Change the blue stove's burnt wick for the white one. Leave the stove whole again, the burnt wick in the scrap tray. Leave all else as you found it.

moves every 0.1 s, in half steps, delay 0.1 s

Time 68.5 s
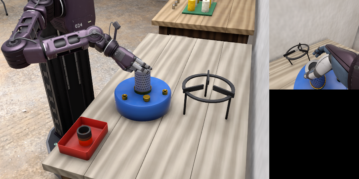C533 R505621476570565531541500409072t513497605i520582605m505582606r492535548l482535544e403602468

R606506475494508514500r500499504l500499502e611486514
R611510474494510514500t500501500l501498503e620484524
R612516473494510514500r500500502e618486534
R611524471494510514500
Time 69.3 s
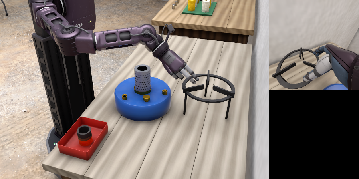C533 R547630464558579520531501405075t513496605i520583605m505583605r492534555l482532549e446599483

R523514496497504503500
R507506499
hold
R499500501500500500500
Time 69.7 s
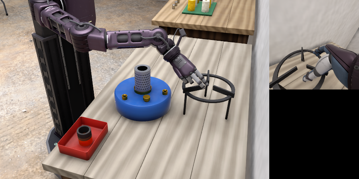C533 R550632463558580518530500405075t513496605i520583605m505583605r492534555l482533550e450599487

hold
hold
R507512505500498500500t500511500i500488500m500489500
R511526506
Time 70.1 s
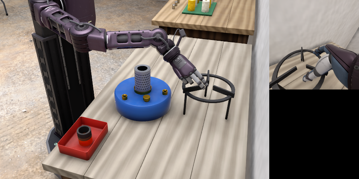C533 R550632463557580518530500405074t513496605i520582605m505583605r492534555l482533550e451599487

R514534506i500489500m500489500
R511530506t500508499i500489500m500488500
R507518505t500510500i500488500m500488500
Rt500510500i500488500m500488500
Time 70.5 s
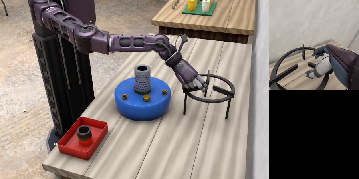C533 R553638464557580519531500405040t513511605i520564606m505565606r492534555l482533550e453602490

R500498503t500510500i500494500m500494500
Rt500506500
Rt500509498i499493498m500494498r500500499l500500499
Rt500503500i500498500m500497500r499500500l501500500
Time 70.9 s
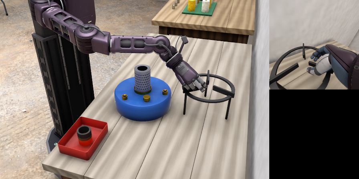C533 R553638464557580519531500405025t513520605i520558606m505559606r492534555l482533550e453602490

R500500503t501510498i499494499m500494499r500500499l501500499
R500504503t500502501i500497501m500496501r500500501l500500501
Rt500502500i500496500m500495500
Rt499501500i500496500m500496500
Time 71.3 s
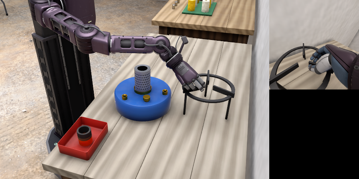C533 R553639464557580519531500405012t513527604i520551605m505552605r492534555l482533550e454603491

Rt499504500i500495500m500495500
Ri500496500m500495500
Rt500503500i500495500m500495500
R500500503t500504501i500500499m500500499
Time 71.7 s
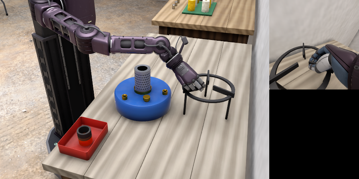C533 R553639464557580519531500405005t512530604i520547606m505547606r492534556l482533550e454603491

Rt500502499i500498499m500498499
Rt502518492i498491496m499491495r500500498l501500498
Rt505531483i496483493m499484491
Rt506537476i495480490m498481488r500500497
R499488501t506536477l501500498
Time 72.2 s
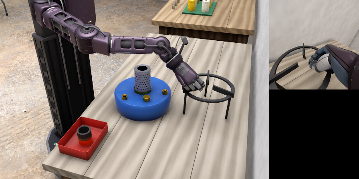C533 R553639464557580519531500405000t513532604i521545605m504545605r492534554l482533549e454603491

R500470503m499482489r500500498
R498442504r500500498l500500498
R496412504r500500498l500500498e494452487
R477400504500494497500e474446467
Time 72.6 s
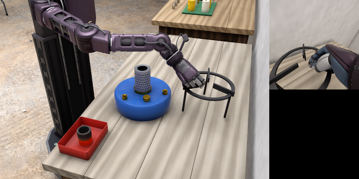C533 R553632464557580519531500405000t512532604i520544605m505544605r492534552l483533546e453598489

R450404507500488497500r500500498l500500498
R419422511501484499500
R397440514503480497500r500500498l500501498
R387454515502478496500
